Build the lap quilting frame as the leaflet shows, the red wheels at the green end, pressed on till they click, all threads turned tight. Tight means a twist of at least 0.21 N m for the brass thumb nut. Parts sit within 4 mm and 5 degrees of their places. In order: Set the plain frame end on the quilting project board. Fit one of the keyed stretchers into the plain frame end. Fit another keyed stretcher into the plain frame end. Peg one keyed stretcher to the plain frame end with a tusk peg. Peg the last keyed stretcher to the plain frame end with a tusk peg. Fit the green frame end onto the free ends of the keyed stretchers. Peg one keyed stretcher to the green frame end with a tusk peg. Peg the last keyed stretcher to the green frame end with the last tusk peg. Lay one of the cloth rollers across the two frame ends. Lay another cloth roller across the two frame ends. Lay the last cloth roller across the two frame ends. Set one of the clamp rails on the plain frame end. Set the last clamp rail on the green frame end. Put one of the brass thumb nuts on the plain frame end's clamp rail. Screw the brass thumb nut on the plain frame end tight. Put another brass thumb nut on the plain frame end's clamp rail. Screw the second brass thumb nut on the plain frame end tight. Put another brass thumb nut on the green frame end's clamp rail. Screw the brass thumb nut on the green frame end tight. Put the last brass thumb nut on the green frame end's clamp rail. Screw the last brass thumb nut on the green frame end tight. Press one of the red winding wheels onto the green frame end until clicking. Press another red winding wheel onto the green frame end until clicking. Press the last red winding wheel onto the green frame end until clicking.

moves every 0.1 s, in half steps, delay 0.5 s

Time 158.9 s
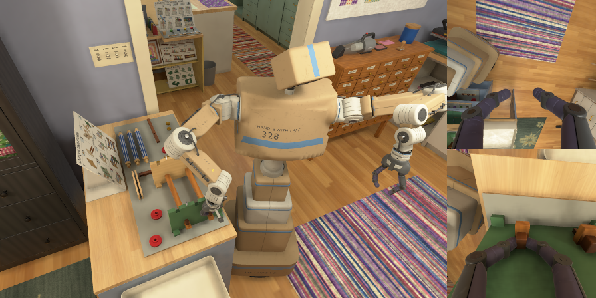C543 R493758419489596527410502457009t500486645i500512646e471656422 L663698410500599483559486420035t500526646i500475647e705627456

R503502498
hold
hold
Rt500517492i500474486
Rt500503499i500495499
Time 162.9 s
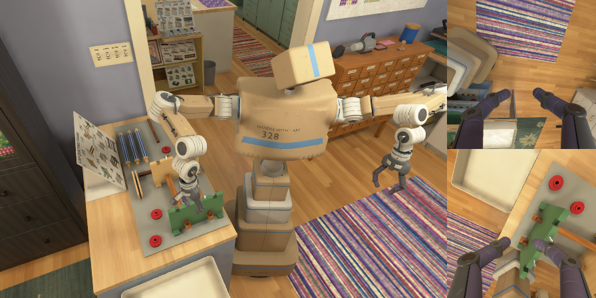C543 R477714395504600502424502565034t500475646i500525646e457631441 L663698410500599483559486420035t500526646i500475647e705627456

B474486443
B470484433
B468483430
B468483431
B470484435
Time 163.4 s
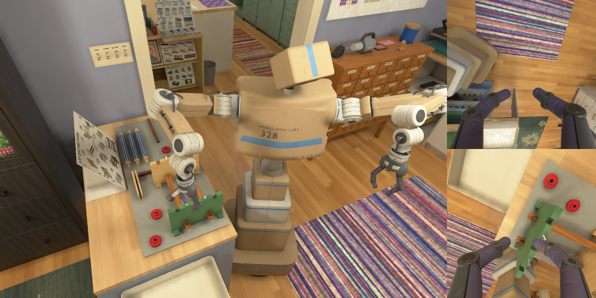C543 R471714404504600502428502569034t500475646i500525646e451631455 L657698409499599483554487417035t500526646i500475647e700627452

B475486444
B480489456
B487493473
B494497487
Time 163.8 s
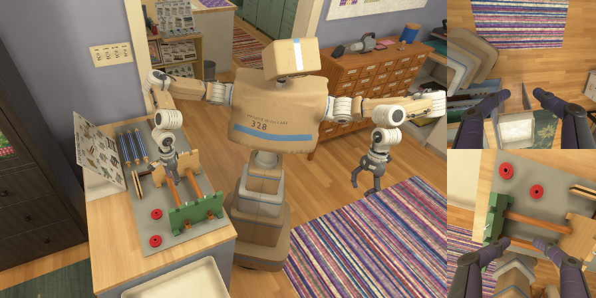C543 R452714435504600501441502581034t500475646i500525646e442631483 L636698408496599483540486409035t500526646i500475647e688627444

B497496489
B495489477
B492481460
B489473445
